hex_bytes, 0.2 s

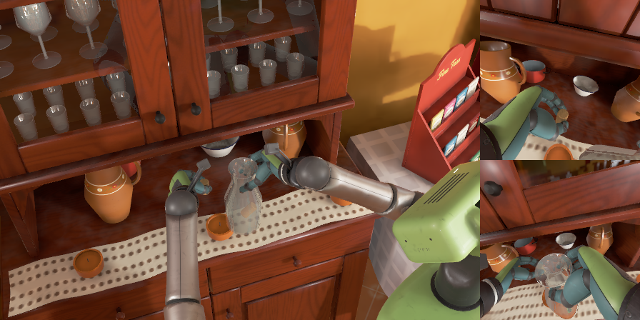R -26 1026 966, -73 68 1, 2 1 100, 46, tips 14 15 125, 21 74 126, 5 78 126, -13 75 122, -27 69 110. L -134 1104 1019, 50 70 50, 71 1 -71, 17, tips 15 -31 124, 24 -63 126, 6 -64 125, -10 -42 56, -22 -42 51. Camera 1249, -3 71 71, 100 4 0

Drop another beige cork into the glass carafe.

800800800800800800AC68008008008008008008008008008008008008008008008D58E36057F27D47FCF8A800800800800800800800800800800800800800800800
